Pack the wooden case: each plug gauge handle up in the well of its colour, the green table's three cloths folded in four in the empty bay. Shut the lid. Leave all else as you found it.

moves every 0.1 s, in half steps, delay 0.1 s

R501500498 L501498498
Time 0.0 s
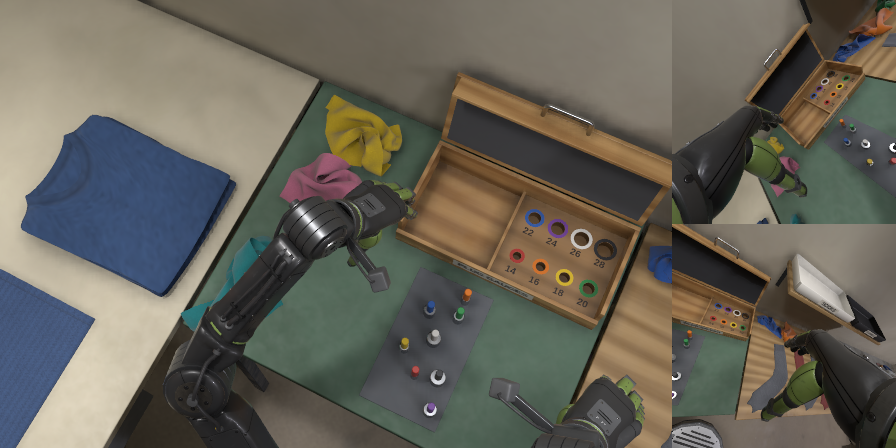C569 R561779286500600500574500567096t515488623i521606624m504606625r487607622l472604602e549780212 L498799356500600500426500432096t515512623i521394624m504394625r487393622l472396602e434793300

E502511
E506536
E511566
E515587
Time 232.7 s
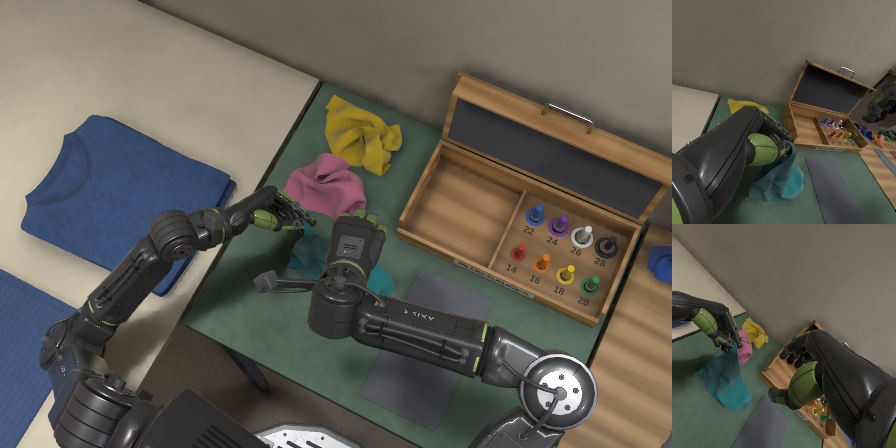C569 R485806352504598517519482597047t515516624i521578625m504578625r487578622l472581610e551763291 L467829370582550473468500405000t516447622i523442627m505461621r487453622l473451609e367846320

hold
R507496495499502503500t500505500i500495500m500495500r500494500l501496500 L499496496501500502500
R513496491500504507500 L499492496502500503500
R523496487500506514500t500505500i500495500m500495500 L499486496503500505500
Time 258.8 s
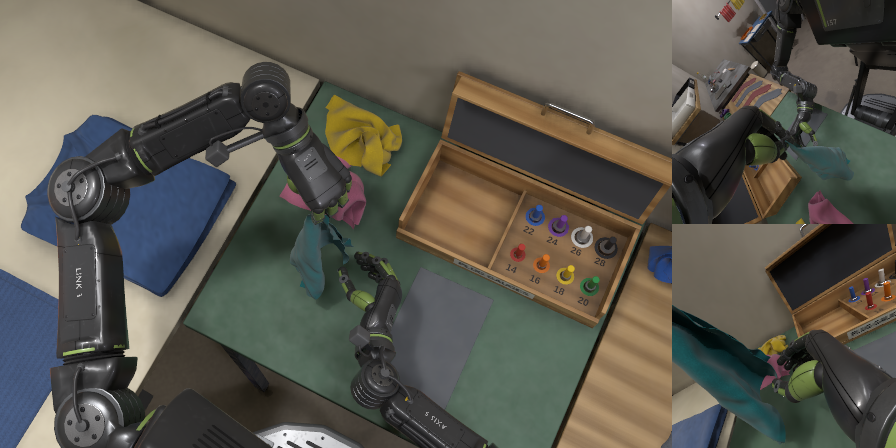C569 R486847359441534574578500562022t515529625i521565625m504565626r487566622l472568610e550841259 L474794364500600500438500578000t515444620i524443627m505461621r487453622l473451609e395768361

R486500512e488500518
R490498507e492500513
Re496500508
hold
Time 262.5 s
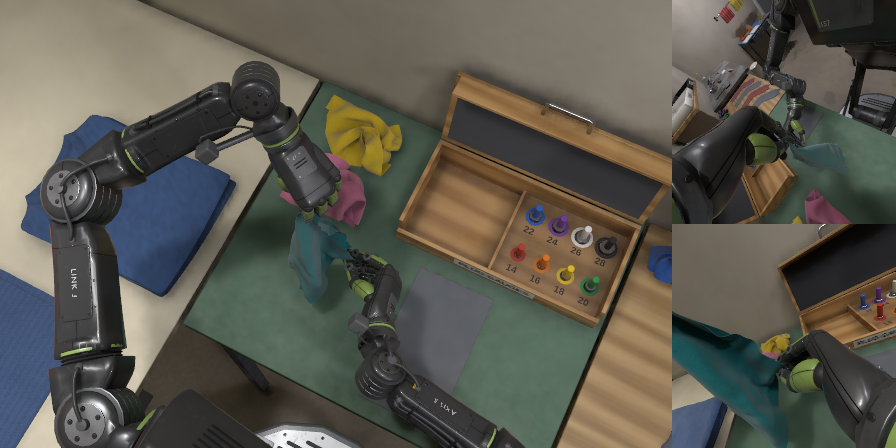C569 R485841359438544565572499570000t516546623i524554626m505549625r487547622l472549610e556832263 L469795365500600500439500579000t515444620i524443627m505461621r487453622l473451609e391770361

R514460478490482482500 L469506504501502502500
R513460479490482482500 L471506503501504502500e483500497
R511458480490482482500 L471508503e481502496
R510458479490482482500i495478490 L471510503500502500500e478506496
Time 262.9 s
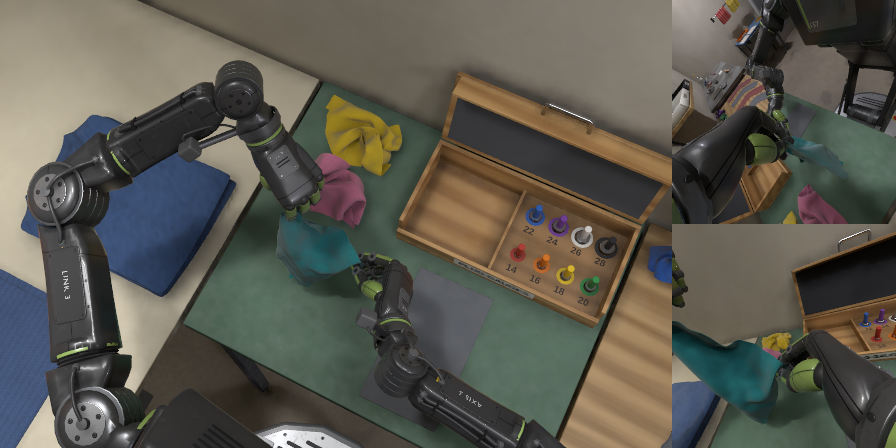C569 R488833354436556552561496579000t516546623i524554626m505549625r487547622l472549610e565818265 L463797366500600500441500580000t515444620i524443627m505461621r487453622l473451609e386771360

R510458479490482482500 L471512500500502500500
R506458481490482482500 L473516496500502500500
R508458483492482481500 L475518495500502500500
R506460484494482480500 L478518496500502500500
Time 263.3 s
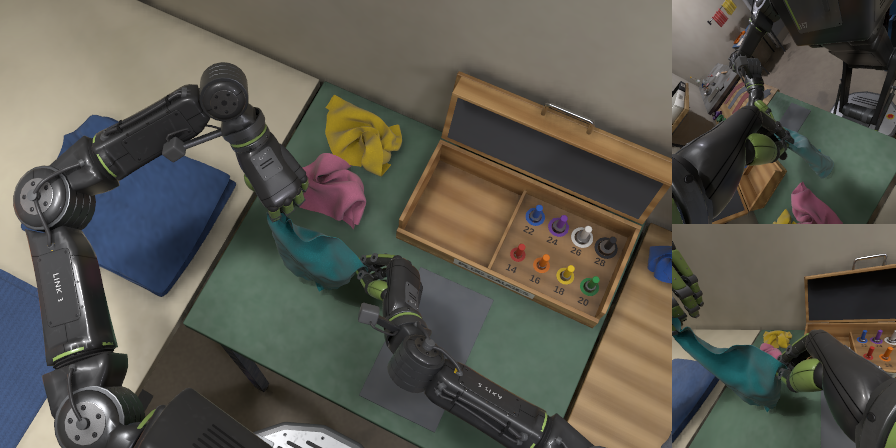C569 R490824350438568539550495587000t516546623i524555626m505549625r487547622l472549610e570804265 L457800367500600500442500581000t515444620i524443627m505461621r487453622l473451609e380773359

R506462484494482480500 L479520495500502500500
R506462484496482481500e509444499 L480522492500502500500
R506462484496484481500 L482522491500502500500
R505464482495486482500 L484520491500502500500
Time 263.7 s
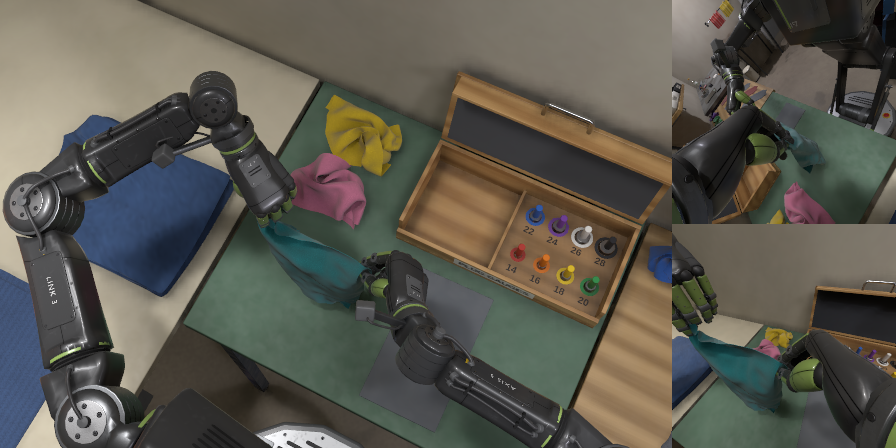C569 R492817346444578528536492593000t516547623i524555626m505549625r487547622l472549610e572792266 L452805367500600500443500582000t515444620i524443627m505461621r487453622l473451609e375776358

R504470485494486485500 L485518493500502500500
R503478491497490488500 L488512493
R503484493497492492500 L494506495
R501490494 L497502495
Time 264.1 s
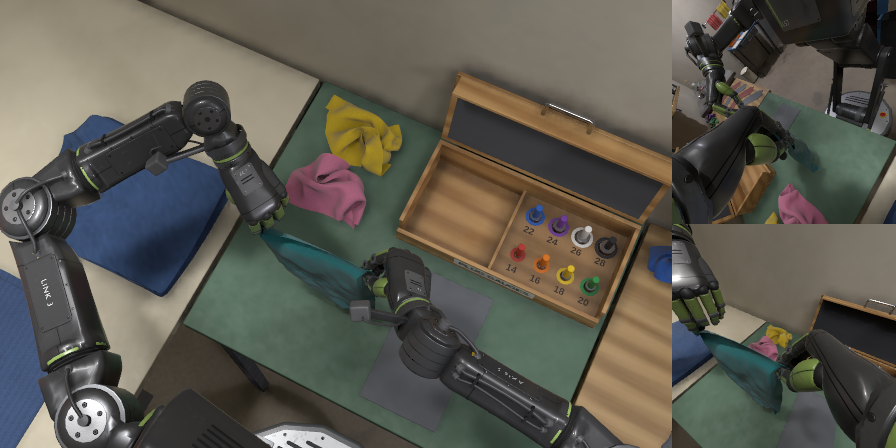C569 R493811343452585520526492596000t516547623i524555626m505549625r487547622l472549610e573784266 L449809365500600500444500583000t515444620i524443627m505461621r487453622l473451609e372778357

hold
hold
hold
hold
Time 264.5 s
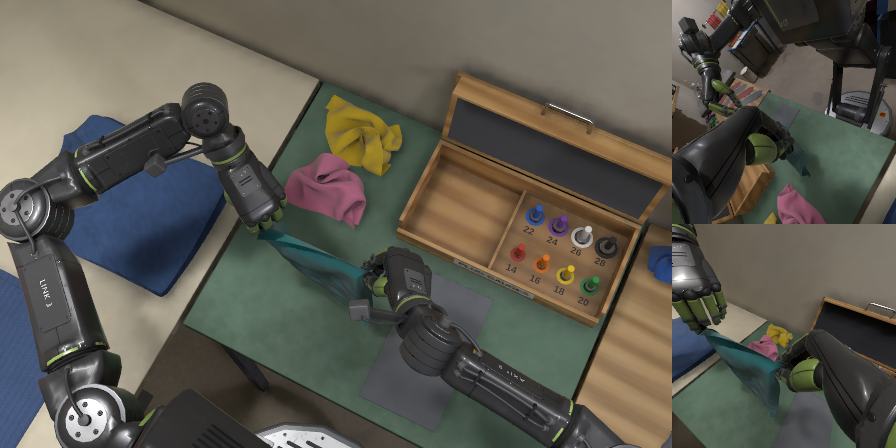C569 R493810343453586518524493597000t516547623i524555626m505549625r487547622l472549610e573783266 L448810365500600500444500583000t515444620i524443627m505461621r487453622l473451609e372778357

hold
L501498497
hold
hold
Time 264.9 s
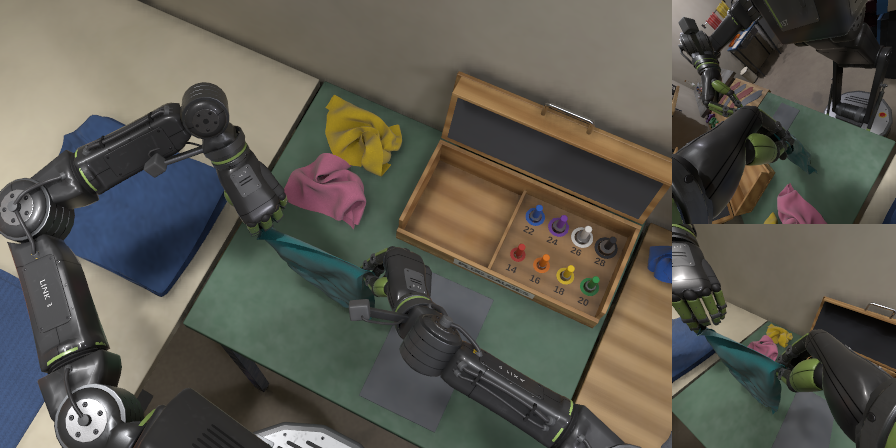C569 R493810343453586518524493597000t516547623i524555626m505549625r487547622l472549610e573783266 L448810365500600500444500583000t515444620i524443627m505461621r487453622l473451609e372778357

R501498497502500499500 L501498497
hold
hold
hold
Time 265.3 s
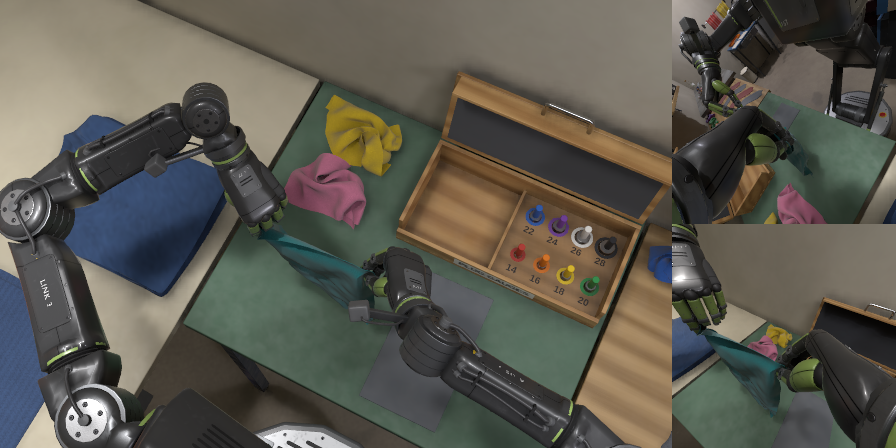C569 R493810343453586519524492597000t516547623i524555626m505549625r487547622l472549610e573783266 L449810365500600500444500583000t515444620i524443627m505461621r487453622l473451609e372778357

hold
hold
hold
hold
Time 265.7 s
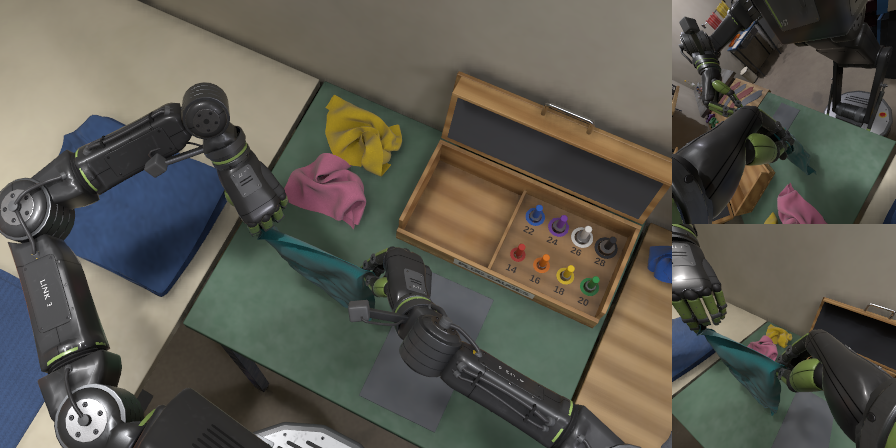C569 R493810343453586519524492597000t516547623i524555626m505549625r487547622l472549610e573783266 L449810365500600500444500583000t515444620i524443627m505461621r487453622l473451609e372778357

hold
hold
hold
hold
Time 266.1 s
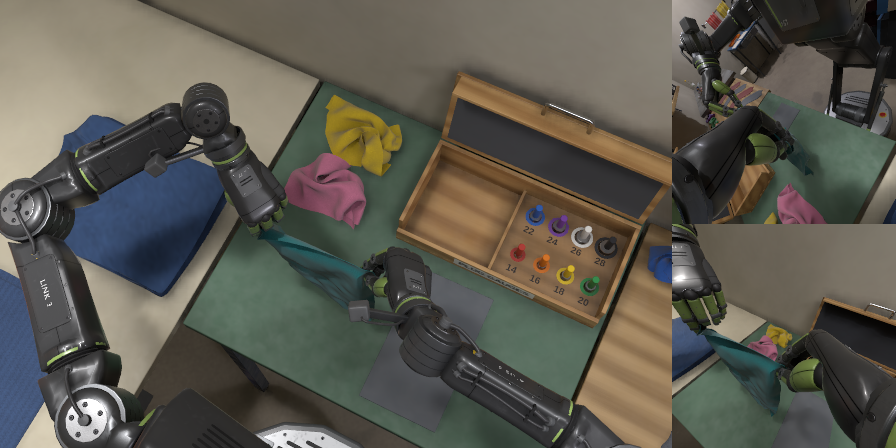C569 R493810343453586519524492597000t516547623i524555626m505549625r487547622l472549610e573783266 L449810365500600500444500583000t515444620i524443627m505461621r487453622l473451609e372778357

hold
hold
hold
hold
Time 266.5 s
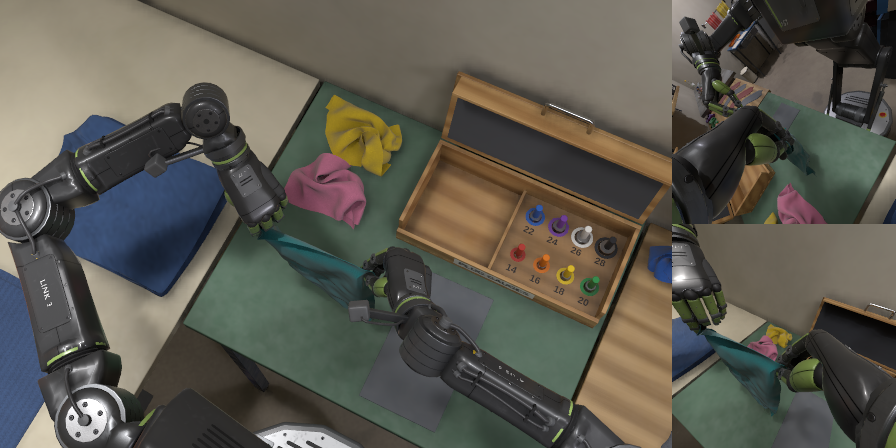C569 R493810343453586519524492597000t516547623i524555626m505549625r487547622l472549610e573783266 L449810365500600500444500583000t515444620i524443627m505461621r487453622l473451609e372778357

hold
hold
R501500502499500498500 L501500502496502498500
R505500507497498495500 L501500509491502494500
R508502512495496493500 L503502515483502490500
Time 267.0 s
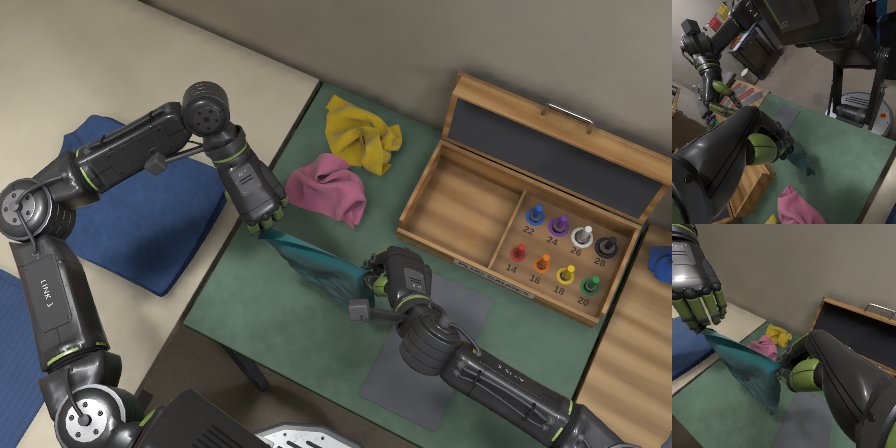C569 R494810343454587518524492597000t516547623i524555626m505549625r487547622l472549610e573783266 L449810366502600498445503584000t515444620i524443627m505461621r487453622l473451609e372778357

R507502514496494491500 L504504519479504487500
R509502516495494489500 L503506522478504486500
R511502517495496489500 L503506522478504486500
R510504515495496489500 L504506519478504486500
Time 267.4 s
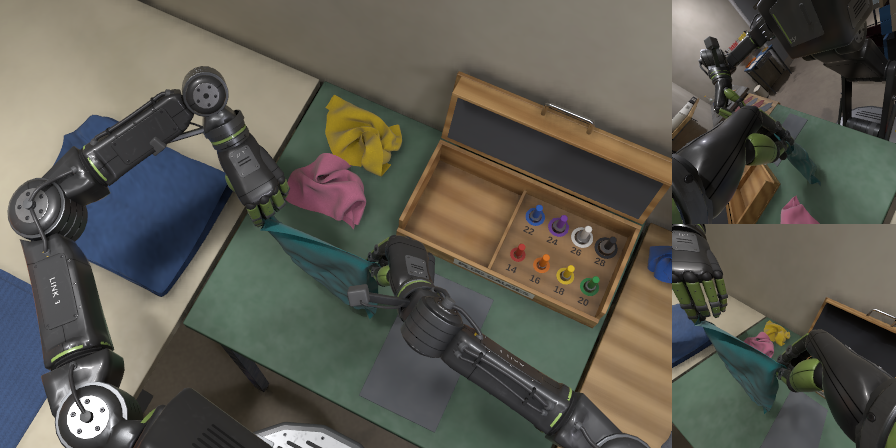C569 R496811347459591513520495598000t516547623i524555626m505549625r487547622l472549610e571782269 L450811370511598482448521583000t514444620i524444627m505461621r487453622l473451609e375782359

R510504515495494489500 L504506519478504486500
R511502517495494489500 L505506521479504487500
R510502518495496489500 L505506521479504487500e540512512
R510502518495496489500 L504506519477504487500
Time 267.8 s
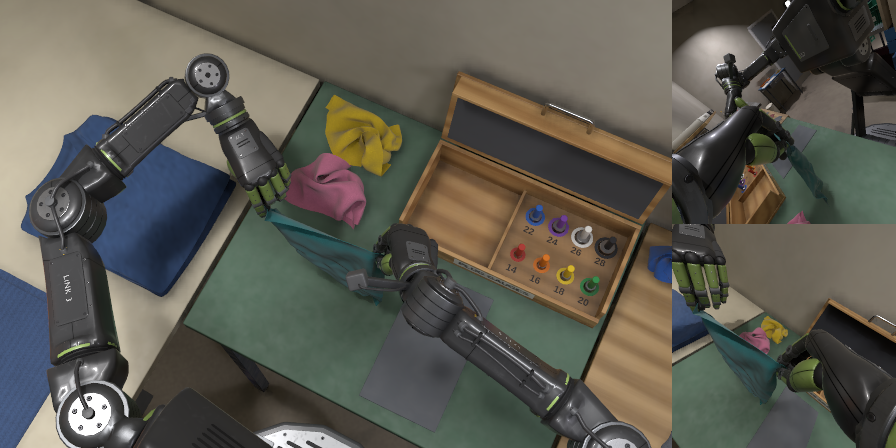C569 R498813351467594507515498599000t516547623i524555626m505549625r487547622l472549610e569780272 L452813374520592465454540579000t514444620i524444627m505461621r487453622l473451609e381787360

R510502515495494489500 L504506519478502486500
R510502510497496492500 L503506515483502490500
R506500508498498494500 L503504508488502493500
hold
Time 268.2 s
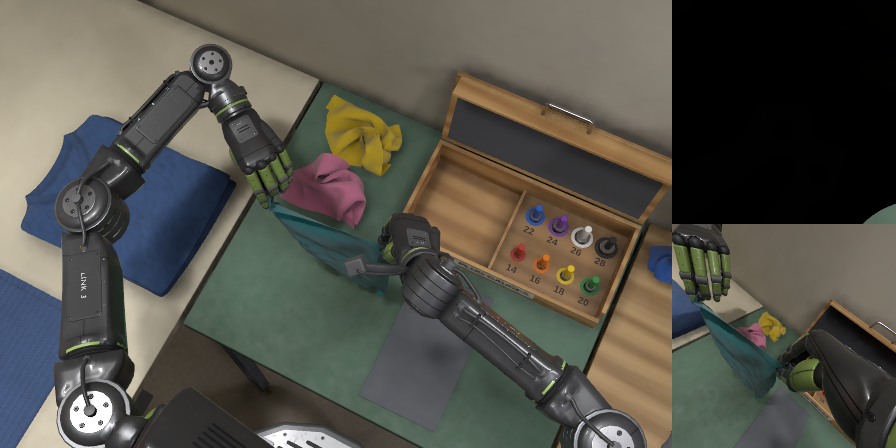C569 R500814354473596503512500599000t516547623i524555627m505549625r487547622l472549610e567778276 L453814378527583451460555573000t514444620i524444627m505461621r487453622l473451609e388790362

hold
L498496497
hold
hold
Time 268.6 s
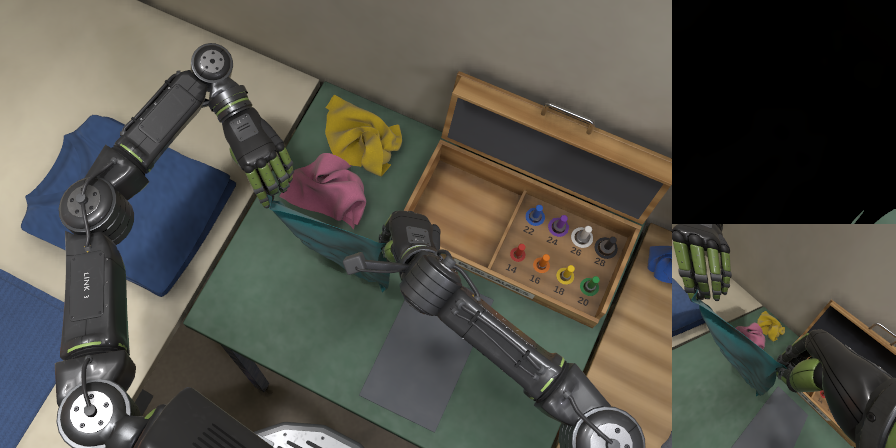C569 R500814355474597503512500599000t516547623i524555627m505549625r487547622l472549610e567778277 L453814379527582450461557572000t514444620i524444627m505461621r487453622l473451609e390791362

hold
hold
hold
hold
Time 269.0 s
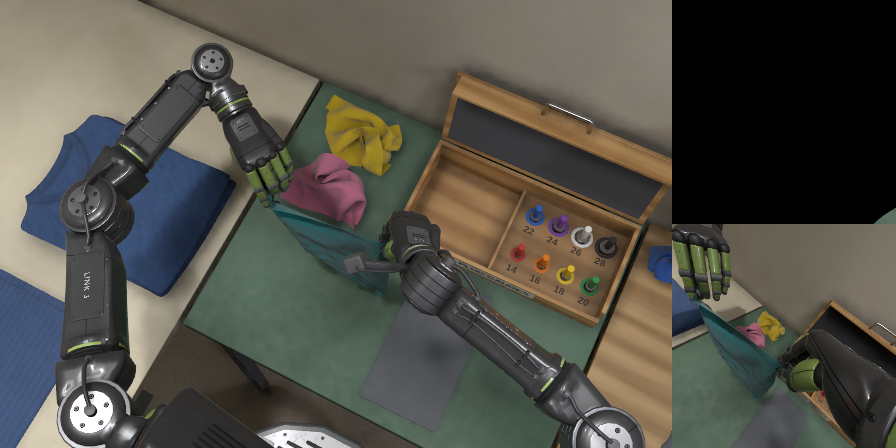C569 R500814355474597503512500599000t516547623i524555627m505549625r487547622l472549610e567778277 L453814379527582450461557572000t514444620i524444627m505461621r487453622l473451609e390791362

hold
hold
hold
hold
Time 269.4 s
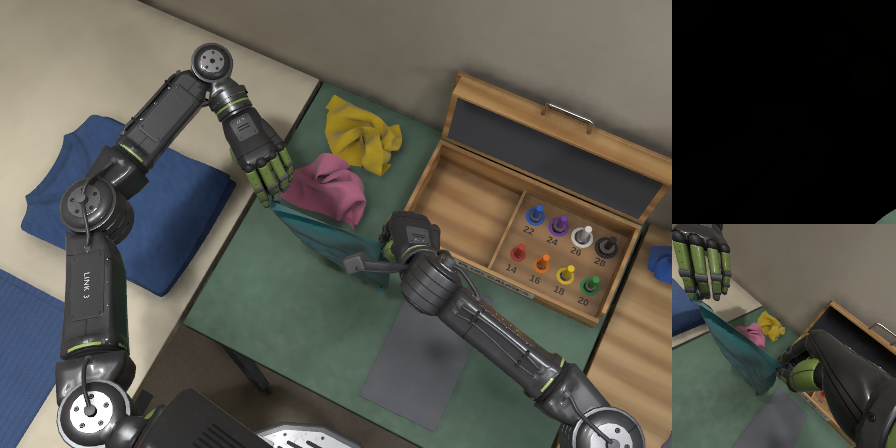C569 R500814355474597503512500599000t516547623i524555627m505549625r487547622l472549610e567778277 L453814379527582450461557572000t514444620i524444627m505461621r487453622l473451609e390791362

hold
hold
hold
hold
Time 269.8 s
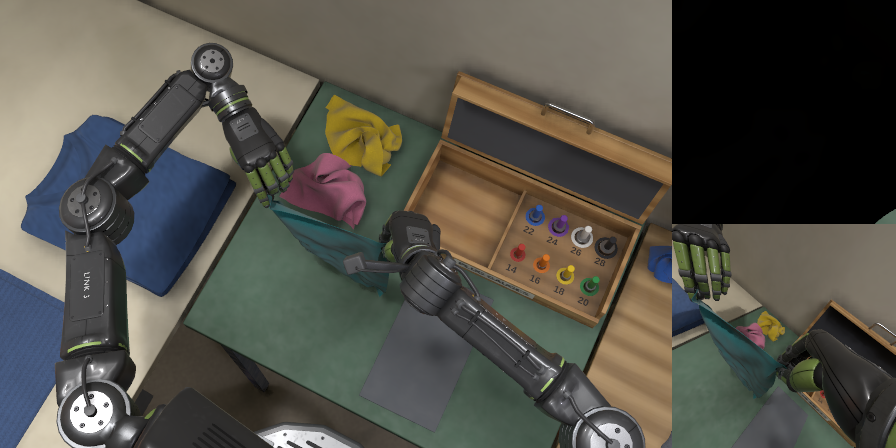C569 R500814355474597503512500599000t516547623i524555627m505549625r487547622l472549610e567778277 L453814379527582450461557572000t514444620i524444627m505461621r487453622l473451609e390791362

hold
hold
hold
hold
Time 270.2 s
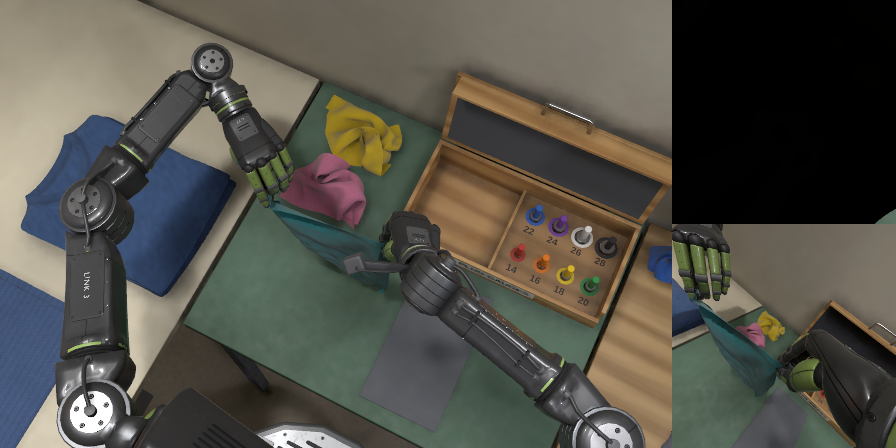C569 R500814355474597503512500599000t516547623i524555627m505549625r487547622l472549610e567778277 L453814379527582450461557572000t514444620i524444627m505461621r487453622l473451609e390791362

hold
R502504499500498500500 L502502499501498502500
R504510502 L503506501502494503500
R506516505500498500500 L504512502505488504500
R506522508502496499500e502506499 L505516504506484505500
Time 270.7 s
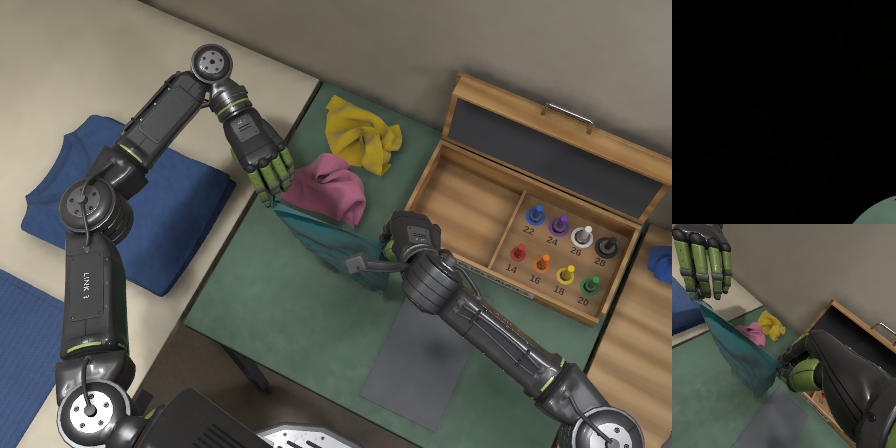C569 R501815355474597502511500599000t516547623i524555627m505549625r487547622l472549610e567779277 L453815379527583452457555572000t514444620i524444627m505461621r487453622l473451609e390791362

R505528507502494499500e502510499 L505522504506482505500
R503530505500494500500 L506528501508480504500
R499532496500494500500 L503530493509480506500
R495530486501494502500 L497530485509482506500
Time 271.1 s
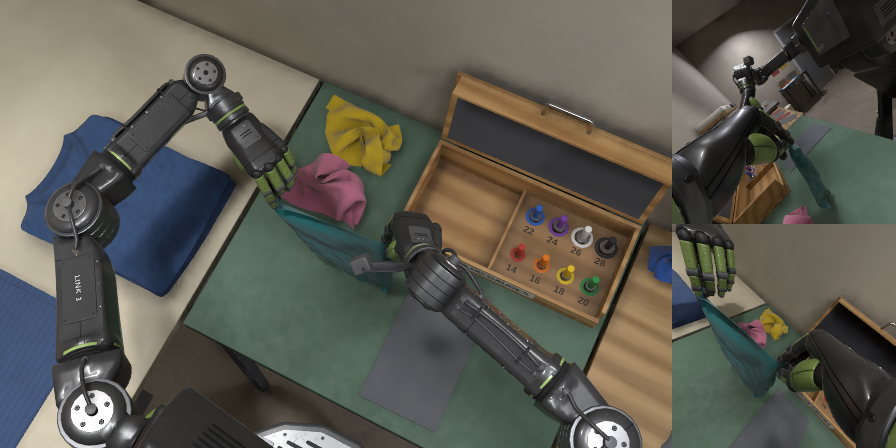C569 R502821357474597502507500600000t516547623i524555627m505549625r487547622l472549610e567781277 L454820381530586459447550568000t514444620i524444627m505461621r487453622l473451609e384793361

R493528478501494502500 L493528478505488504500
R490526475500494500500 L490524475504492502500e469506490
R489528474500494500500 L489526474e470502489
R487526475500494500500 L487526475503496501500
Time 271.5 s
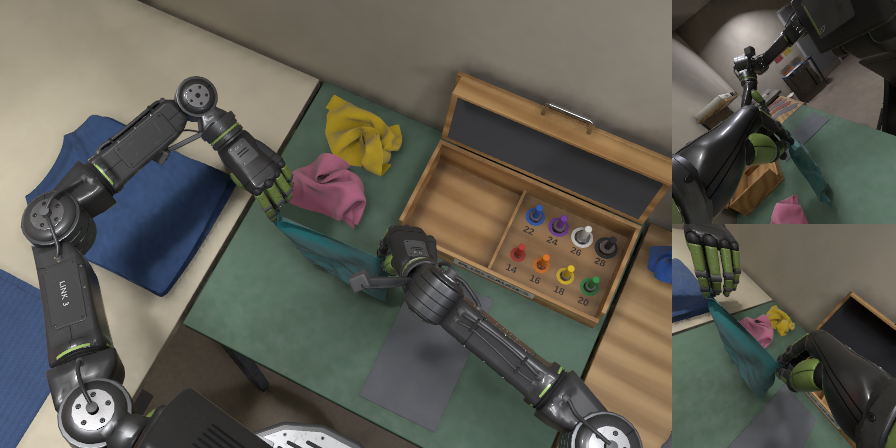C569 R500829353474597500502500600000t516547623i524555627m505549625r487547622l472549610e568785275 L453828377531589467439545565000t514444620i524444627m505461621r487453622l473451609e375794358

R489526474500494500500 L487524475501496502500
R490524475500494500500 L489524474
R489524474500494500500 L489524474501498502500
R488524472500494500500 L488524472501496502500
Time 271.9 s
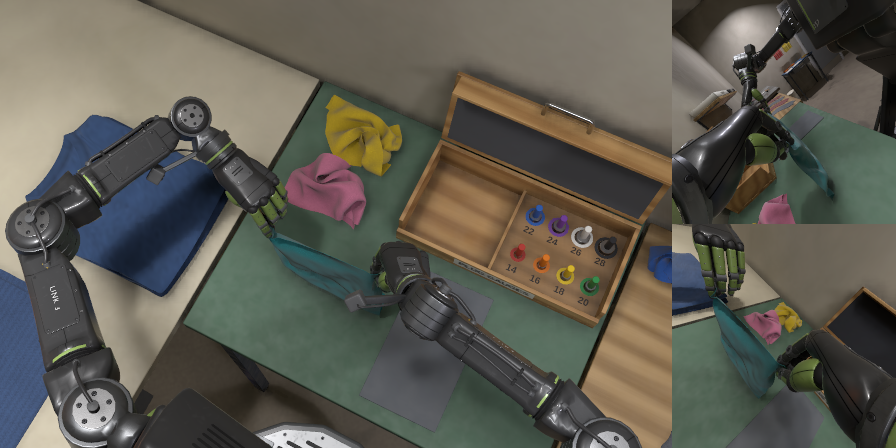C569 R497835348474597499498500600000t516547623i524555627m505549625r487547622l472549610e569789273 L450834372531590468437544564000t514444620i524444627m505461621r487453622l473451609e369796355

R488524472500492500500 L487522470501496502500
R488522472500492500500 L487520470501498502500
R488522472500494500500 L488522472501498502500
R490522471500494500500 L488522472501498502500
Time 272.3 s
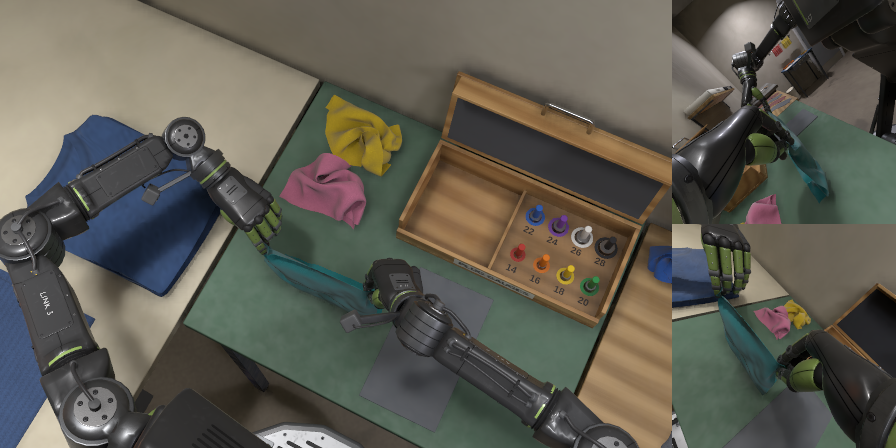C569 R494840342474597498492500600000t516547623i524555627m505549625r487547622l472549610e570792271 L447840366530590469435543563000t514444620i524444627m505461621r487453622l473451609e363797352

R489522469500492500500e505510489 L487520470501498502500
R487520470500492500500e503506493 L487520470
R487520470500494500500 L486520469500498500500
R487520470500494500500 L487520470502496499500
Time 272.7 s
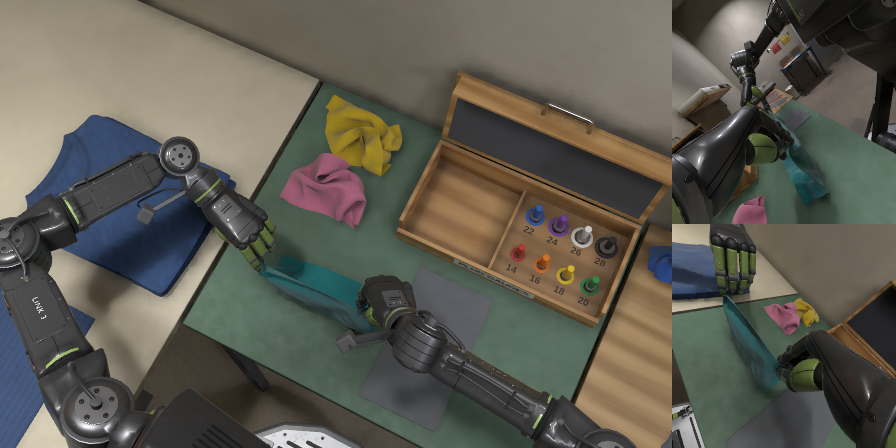C569 R491845336475597497487500599000t516547623i524555627m505549625r487547622l472549610e570794270 L444845360530591470434542562000t514444620i524444627m505461621r487453622l473451609e358798349

R488522472500492500500 L487520470
R488522472501492502500 L487520470500498500500
R490522471501492502500 L487520470
R487520470500492500500 L488520472
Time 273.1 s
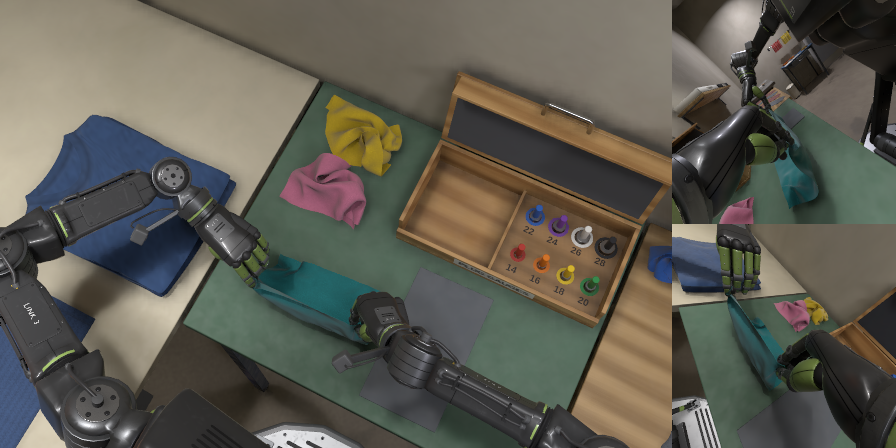C569 R488850331474597496482500598000t516547623i524555627m505549625r487547622l472549610e571798268 L441850354531590471433543561000t514444620i524444627m505461621r487453622l473451609e353799345

R488518472500494500500 L486518473500498500500e485492489
R491514477500494500500 L489516476e489496491
R495512482 L493510483e493502493
R497508488500498500500 L495508486e495498496
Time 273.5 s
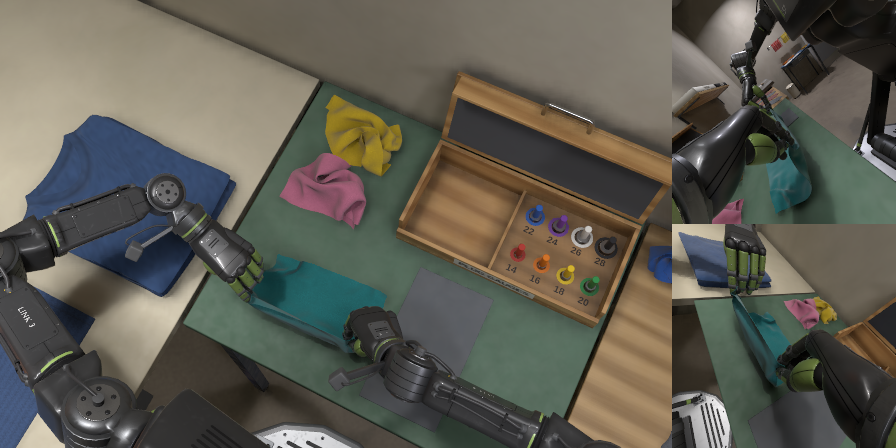C569 R486854325475597494477500597000t516547623i524555627m505549625r487547622l472549610e571801266 L439854349532590471433543560000t514444620i524444627m505461621r487453622l473451609e350798342

R499502491500498500500 Le500500500
hold
R501498497
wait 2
R504500502500502500500 L501498502501498502500
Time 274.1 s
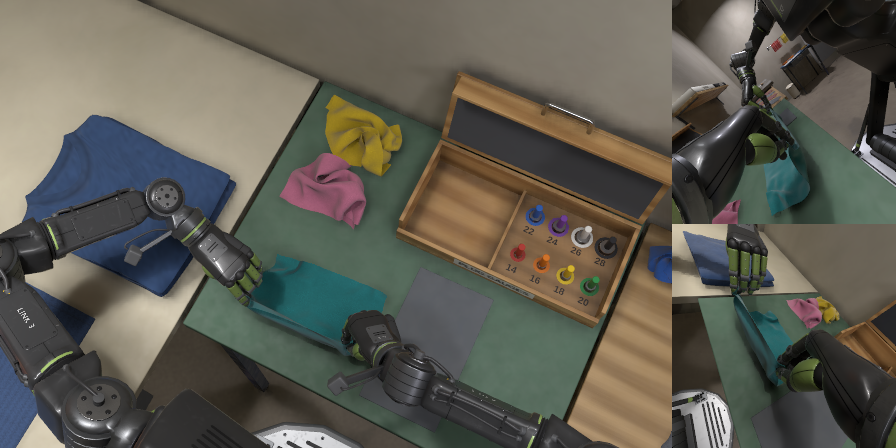C569 R485855324475597494476500597000t516547623i524555627m505549625r487547622l472549610e571802266 L438855348532590471433543560000t514444620i524444627m505461621r487453622l473451609e349798342

R506502508499504498500 L505500507
R507504514496504498500 L509504513501500502500
R511504519495506496500 L512506518502500503500
R513506525495508496500 L513506523505500504500
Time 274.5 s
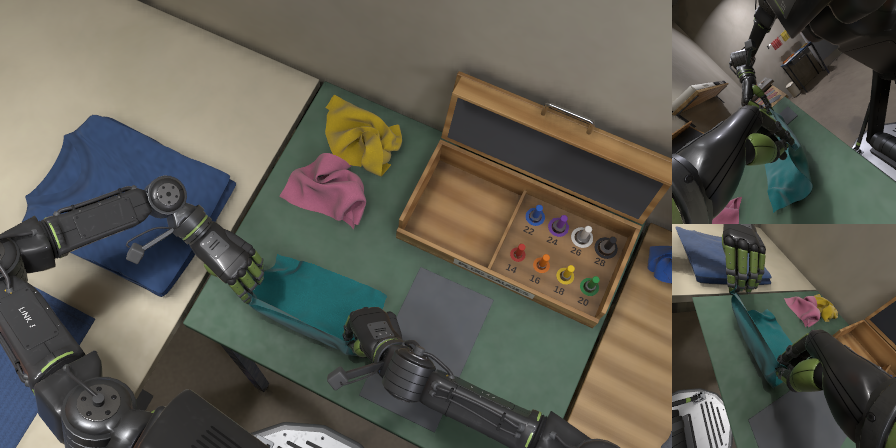C569 R486856326476597493478502598000t516547623i524555627m505549625r487547622l472549610e570802267 L439856350531591472432542560000t514444620i524444627m505461621r487453622l473451609e350799343

R515506529495508496500 L515506526
R515508529495508496500 L514508527504500502500
R515510529494510495500e490490524 L515512526505500504500
R514512527494510495500 L514514524503502505500
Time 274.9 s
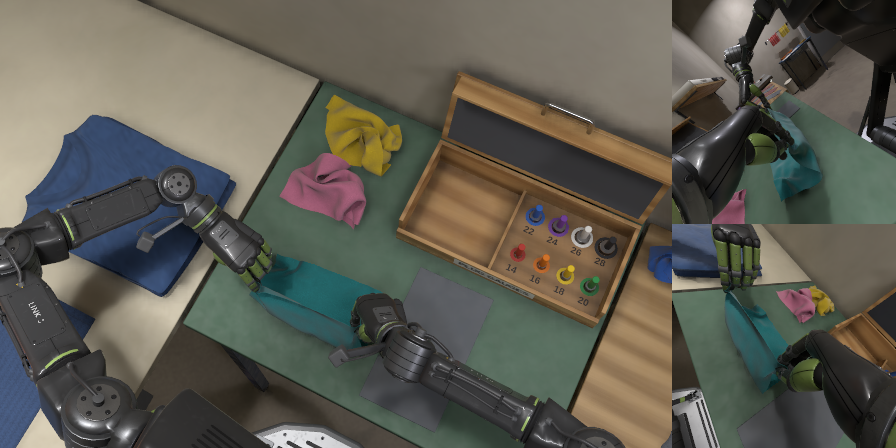C569 R489858332478597490483506598000t516547623i524555627m505549625r487547622l472549610e568801271 L442857355529592474431540561000t514444620i524444627m505461621r487453622l473451609e355801346

R514514527495508496500 L513514523503502505500
R514518524493508497500 L513516523505502504500
R513520523492508496500 L515518521505502504500
R513520523492508496500 L514518520505502504500
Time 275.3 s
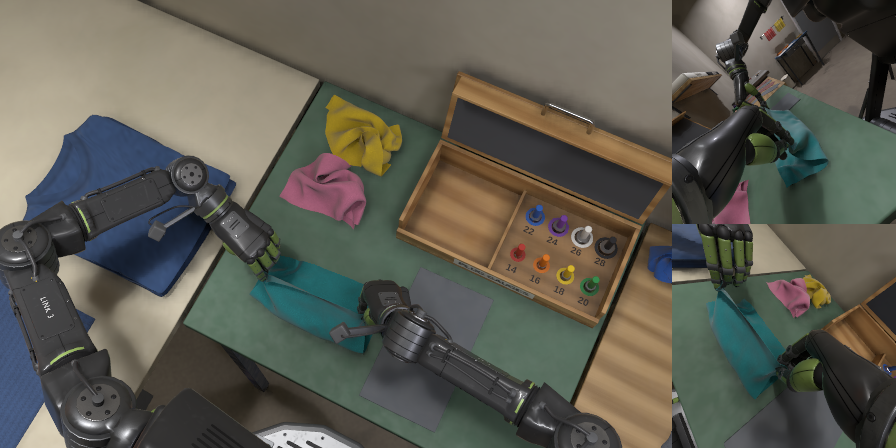C569 R492862339480597486491512599000t516547623i524555627m505549625r487547622l472549610e566801276 L445862362526594476431535563000t514444620i524444627m505461621r487453622l473451609e361803349

R513520523493506497500 L512520521506502505500
R513520523493506497500 L511522519506504505500e533504516
R512522521493506497500 L512522518503504505500e536504517
R511524519494506499500 L512522518503504505500
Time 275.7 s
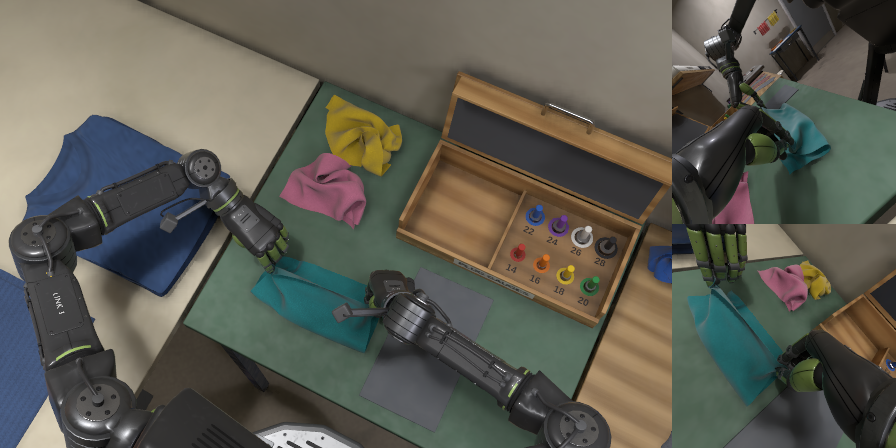C569 R495867344482596481497519598000t516547623i524555627m505549625r487547622l472549610e563802280 L448867367522595479431530566000t514444620i524444627m505461621r487453622l473451609e367805352

R511526517494506499500 L510524515506504505500
R509524513494506499500 L508522512
R507522510496504501500 L506520508505502504500
R507516507497504499500 L506514505
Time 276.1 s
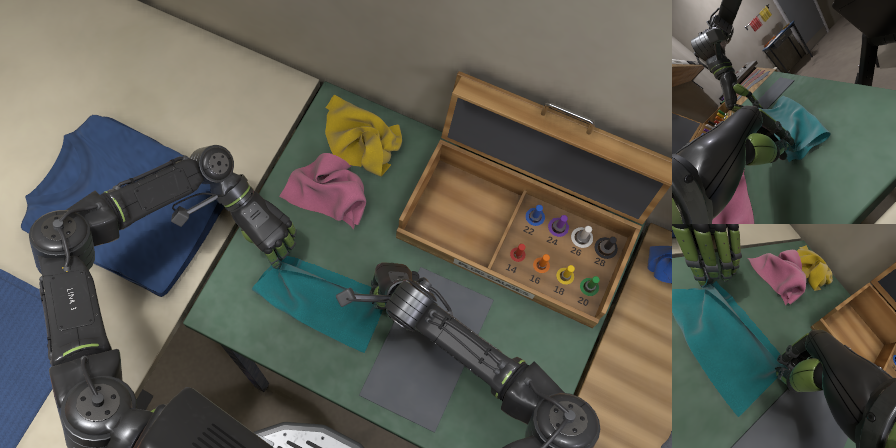C569 R497872348482596477501523597000t516547622i524555627m505549625r487547622l472549610e560804283 L450872371518596481432526569000t514444620i524444627m505461621r487453622l473451609e373807354

R505510504 L505508504504502502500
L503504501
R502500499500500500500
hold
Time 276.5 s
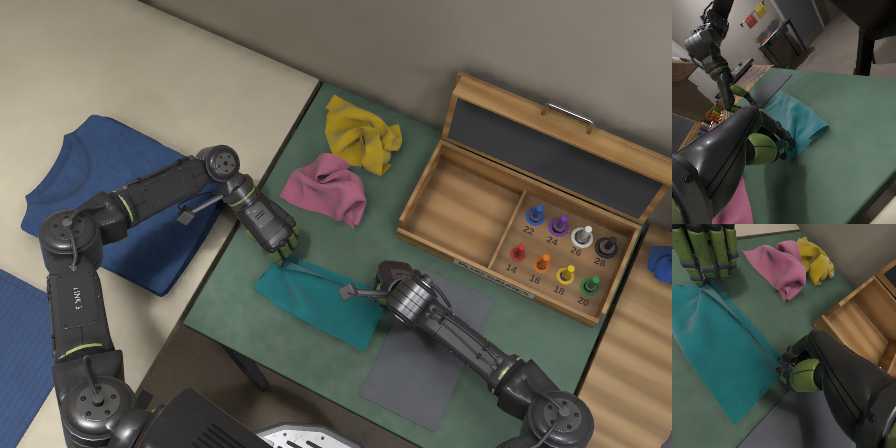C569 R498875350481595476503525597000t516547623i524555627m505549625r487547622l472549610e559806283 L451875372517597483433524570000t514444620i524444627m505461621r487453622l473451609e375808355

hold
hold
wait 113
R502498499 L501498504498496501500
L502500511498494501500
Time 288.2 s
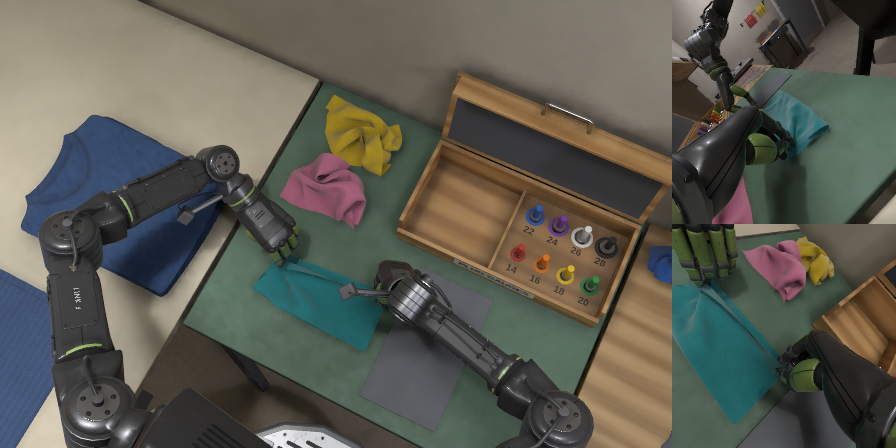C569 R498875350481595476503525597000t516547622i524555627m505549625r487547622l472549610e559806284 L451875372517597483433524570000t514444620i524444627m505461621r487453622l473451609e375808355

R502498499 L503500508500496500500
R502498499 L501498502
hold
hold
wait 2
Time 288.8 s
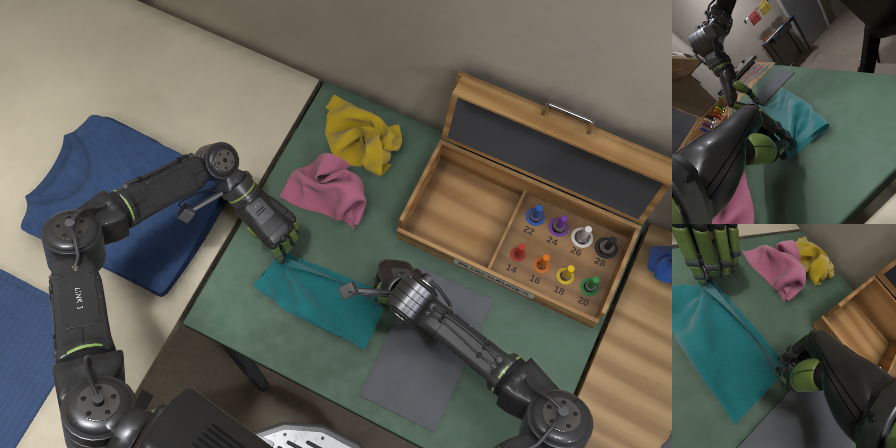C569 R498875351481595476503525597000t516547622i524555627m505549625r487547622l472549610e558806284 L451875374517597483431524568000t514444620i524444627m505461621r487453622l473451609e376808355

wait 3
Rt503527484i495479490m500492495r500501500l500501500 Lt505480488i496522491m500501500r500499500l499499500
Rt501512493i497490495m500501498r499508501l498507501 Lt503496496i497512494m499492502r499492501l498492501
Rt500489501i498505499m500515501r500513500l499515501 Lt502518503i499494499m499481504r499480502l498485501
Rt499477502i497512499m500521502r500523501l501520500 Lt502531504i500489499m499470505r499480500l500482500
Rt499473503i497513499m500519501r501516500l501517499 Lt502534506i499486500m498472507r501486500l501488499
Rt499482502m500510500r501509499l502508499 Lt499536505i497490499m499478506r501494498l501494499
